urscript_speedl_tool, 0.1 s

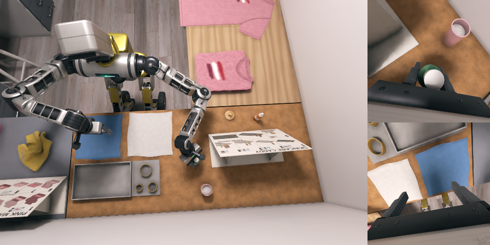R -396 897 181, 0 100 0, -100 0 2, 110. L 85 1047 52, 38 85 -37, -70 0 -72, 41. Base. Camera 1123, 1 97 25, 100 -1 0

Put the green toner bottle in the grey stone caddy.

speedl(in_tool([0.000, 0.000, 0.000, 0.00, 0.00, 0.00]), a=5) # right
rq_move(0) # right
speedl(in_tool([0.047, 0.122, -0.145, 0.00, 0.00, 0.00]), a=5) # left
rq_move(186) # left
set_base([0.000, 0.000, 0.00])
